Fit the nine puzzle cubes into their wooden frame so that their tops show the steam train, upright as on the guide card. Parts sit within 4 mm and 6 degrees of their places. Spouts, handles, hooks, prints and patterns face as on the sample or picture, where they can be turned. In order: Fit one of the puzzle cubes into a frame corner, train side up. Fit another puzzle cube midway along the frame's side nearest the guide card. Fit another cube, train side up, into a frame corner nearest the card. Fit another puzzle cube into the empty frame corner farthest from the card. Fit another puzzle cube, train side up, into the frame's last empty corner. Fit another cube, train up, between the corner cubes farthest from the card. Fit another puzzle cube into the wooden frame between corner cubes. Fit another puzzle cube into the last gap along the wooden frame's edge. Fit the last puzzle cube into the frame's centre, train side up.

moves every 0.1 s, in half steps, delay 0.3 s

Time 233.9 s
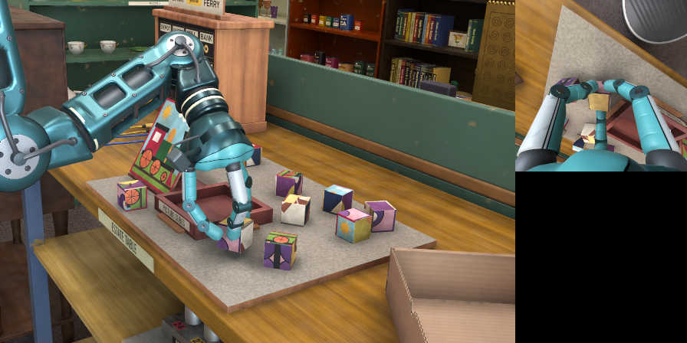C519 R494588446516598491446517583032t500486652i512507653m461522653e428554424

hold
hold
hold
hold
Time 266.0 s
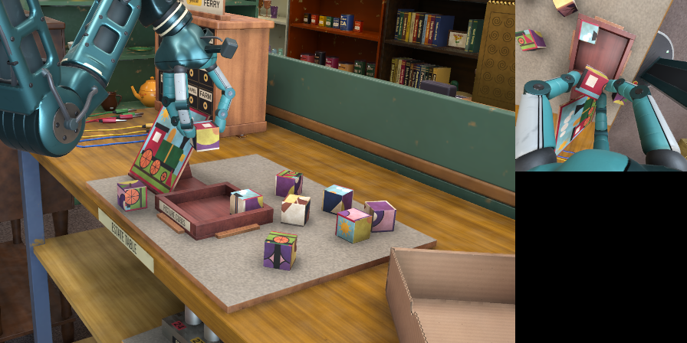C519 R477565489512598486409505458031t500456653i513507653m488507653e433550444

R500544500502496501500
R500530500
R500516500
hold
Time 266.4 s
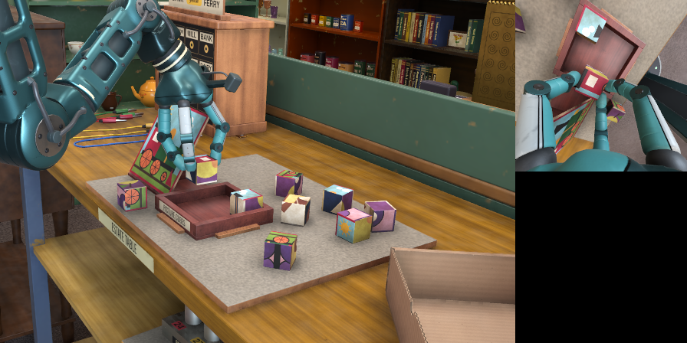C519 R477578488512597481417500444031t500456653i513507653m488507653e430552437

hold
hold
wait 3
R501502498498500499500
R503506500
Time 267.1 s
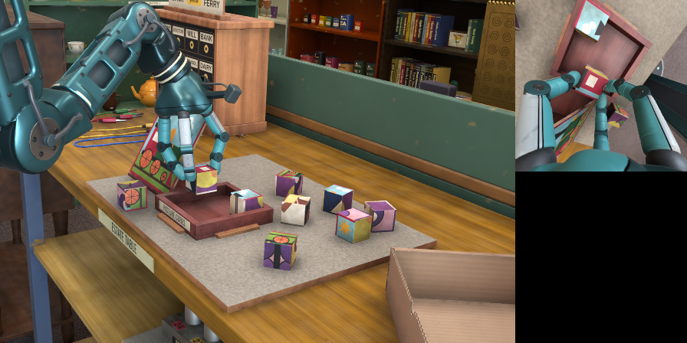C519 R477581488513598482417500444031t500456653i513507653m488507653e429553435

R502506501
R500506500
R500510500
R500516500
R500518500
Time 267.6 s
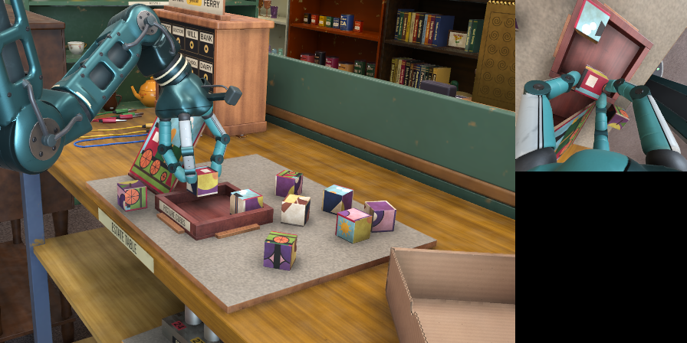C519 R477582488513597481417500444031t500456653i513507653m488507653e429553434

R498518499
R498516499
R499512502498500499500
R499506502
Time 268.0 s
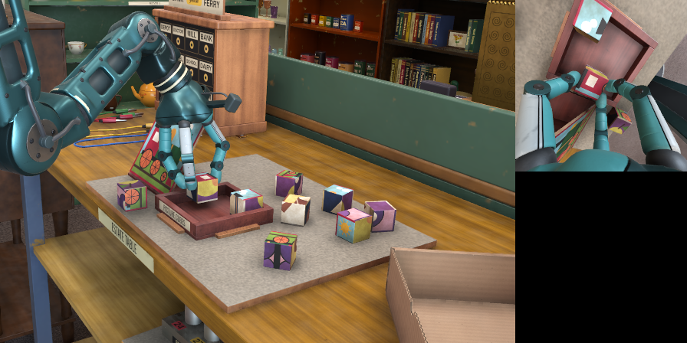C519 R477586488513597481417500444031t500456653i513507653m488507653e428553434

R496502502
hold
hold
hold
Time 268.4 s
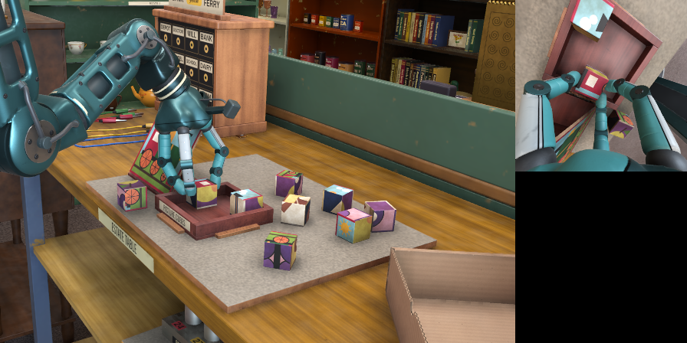C519 R477588488514597480417500444031t500456653i513507653m488507653e428553433

Rt500489501m501500500
Rt500488501
Rt500488501i499499500
Rt500492499
Rt500498499
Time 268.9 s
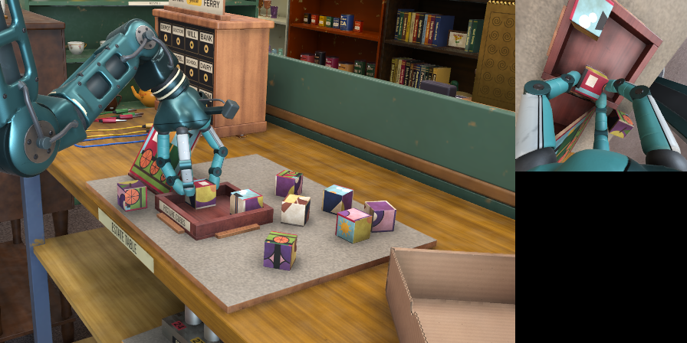C519 R477588488514597481417500444032t500455653i513507653m488507653e428553433

Rt500501499i501500500
Rt500503499
hold
hold
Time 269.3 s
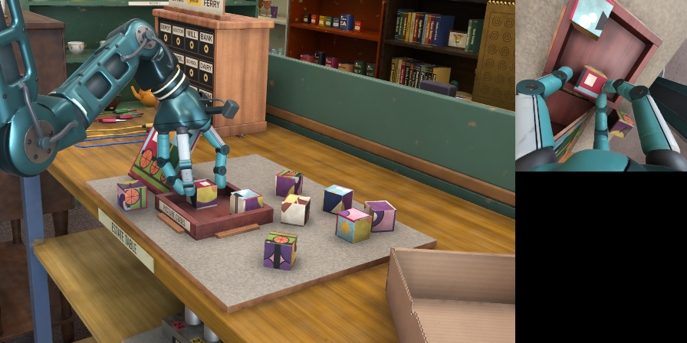C519 R477588488514597481417500444039t500444653i512507653m488507653e428553433

hold
R498484499500504500500
R498468499503508497500
R509462495507520495500
R522466489512536495500
R534476484517550496500
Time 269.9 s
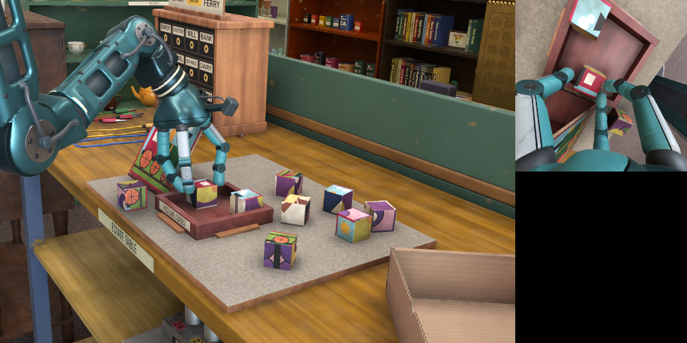C519 R476586488513597481416501445038t500446653i512507653m488507653e428553433

R539488481521556497500
R541494479524558496500
R537496481525558498500
R534496484530558499500
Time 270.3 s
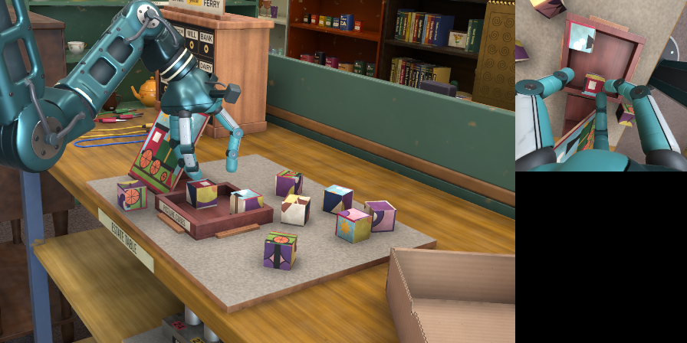C519 R481580486512598487405508471038t500446653i512507653m488507653e429553435

R534498484531558500500
R533500486531558500500
R530500486530558502500
R529500487533556501500
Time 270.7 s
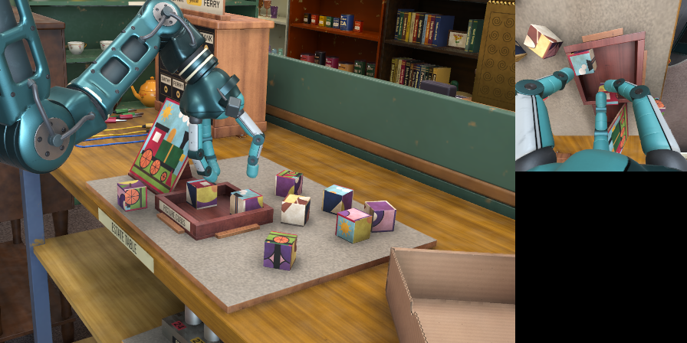C519 R489579483511599503402510515038t500446653i512507653m488507653e432553435

R527500489534556503500
R527500489534556503500
R529500487534556503500
R529500487535556505500
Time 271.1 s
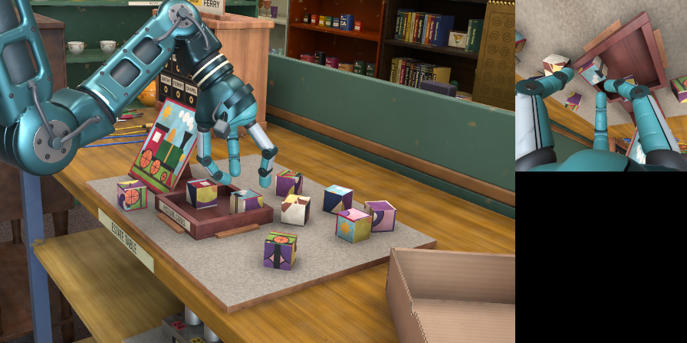C519 R496579480515597521417500555038t500446653i512507653m488507653e434553433

R527500489535556505500
R527500489535556505500
R527502489536556507500
R527500489536556507500
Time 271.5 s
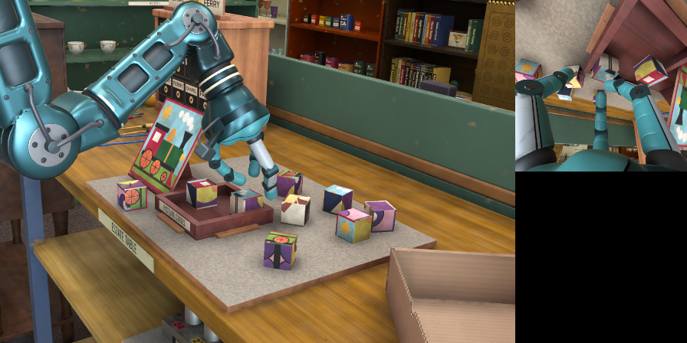C519 R502579478524590537446480582038t500446653i512507653m488507653e435553431

R527500489535554508500
R527500489535554511500
R527500489537554512500
R529500490535554514500
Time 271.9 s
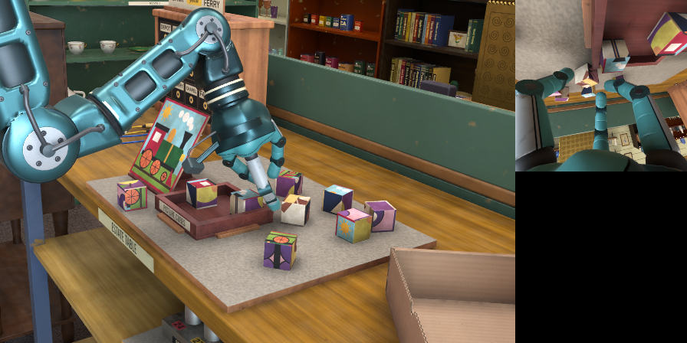C519 R508579476537580547483456588038t500446653i512507653m488507653e435553429

R529500487534554515500
R529500487536554517500
R529500487536554517500
R529500490536552519500
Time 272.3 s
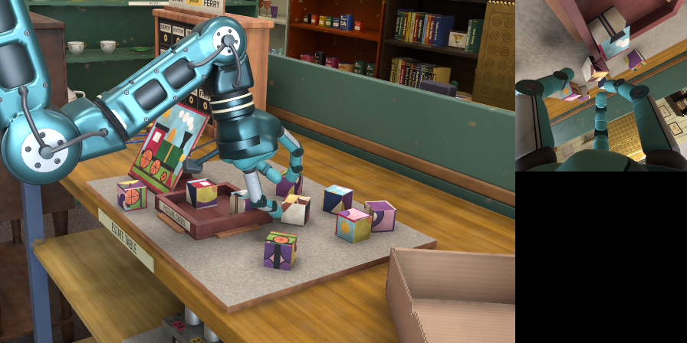C519 R514578474550571550521435573038t500446653i512507653m488507653e437553428

R529498490535550521500
R529498487534550525500
R529498487535550527500
R527500486534550528500
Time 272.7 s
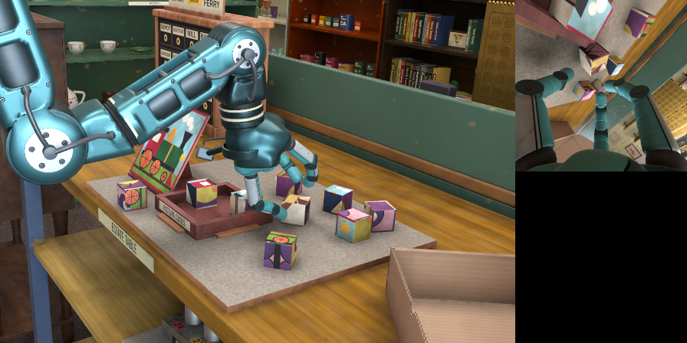C519 R520578472559566546553425540038t500446653i512507653m488507653e439552427

R529498487535548529500
R529498487536546532500
R530498486536544532500
R531498484536544532500
